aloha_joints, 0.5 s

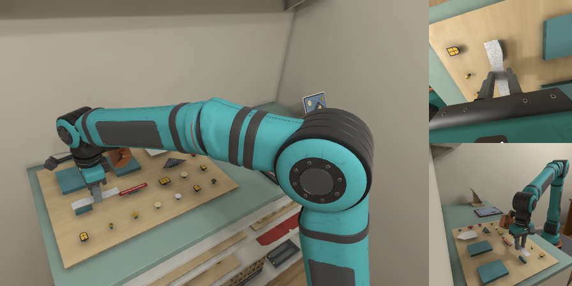R joints -3 15 94 0 71 116, 793 40 843, 0 0 -100, 92 -38 0, 27. Camera 247 365 1417, 40 -73 -55, -85 -52 8
[-0.054, 0.257, 1.640, -0.002, 1.240, 2.018, 0.24]

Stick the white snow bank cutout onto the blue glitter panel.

[0.108, 0.127, 1.806, -0.003, 1.206, 1.856, 0.22]
